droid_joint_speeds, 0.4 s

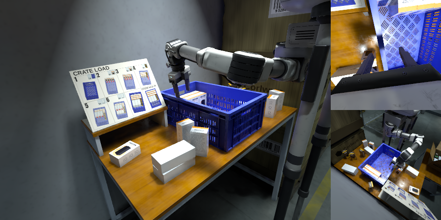R joints -96 99 79 104 67 94 -17, 604 285 1056, 4 -21 -98, 11 -97 21, 70. Torso joints 675. Base. Camera -55 861 1327, 76 -53 -39, -60 -80 -9

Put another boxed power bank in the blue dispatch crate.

[-0.25, 0.09, 0.27, -0.22, -0.24, 0.00, -1.17, 0.36, 0.000, 0.000, 0.000, 0.000]
